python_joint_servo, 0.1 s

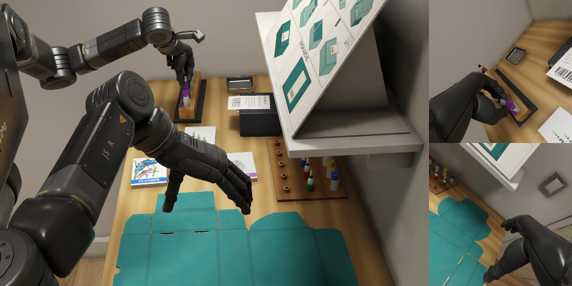R joints 89 60 -78 133 61 -87 72, 407 -199 262, 0 0 -100, 100 0 0, 96, tips 15 -12 123, 21 106 124, 4 106 125, -13 107 122, -28 104 102. L joints 9 50 5 111 17 -103 68, 397 517 128, 1 0 -100, -40 -92 0, 13, tips 15 -32 124, 24 -60 125, 6 -59 125, -10 -40 66, -21 -39 59. Torso joints 314. Base. Camera 384 -882 807, 5 84 -54, 99 -9 -5
right.servo_j([1.561, 1.047, -1.362, 2.326, 1.060, -1.513, 1.260])
right.gripper.move(0.096)
right.move_thumb(0.015, -0.012, 0.123)
right.move_index(0.021, 0.106, 0.124)
right.move_middle(0.004, 0.106, 0.125)
right.move_ring(-0.013, 0.107, 0.122)
right.move_little(-0.028, 0.104, 0.102)
left.servo_j([0.154, 0.881, 0.091, 1.929, 0.303, -1.799, 1.185])
left.gripper.move(0.013)
left.move_thumb(0.015, -0.032, 0.124)
left.move_index(0.024, -0.060, 0.125)
left.move_middle(0.006, -0.059, 0.125)
left.move_ring(-0.010, -0.040, 0.066)
left.move_little(-0.021, -0.039, 0.059)
torso.move(0.314)
base.move(0.000, 0.000, 0.000)

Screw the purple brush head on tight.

left.servo_j([0.061, 0.918, 0.163, 1.953, 0.395, -1.666, 1.053])
left.gripper.move(0.000)
left.move_thumb(0.016, -0.041, 0.121)
left.move_index(0.023, -0.056, 0.123)
left.move_middle(0.006, -0.055, 0.123)
left.move_ring(-0.010, -0.040, 0.063)
left.move_little(-0.020, -0.039, 0.056)
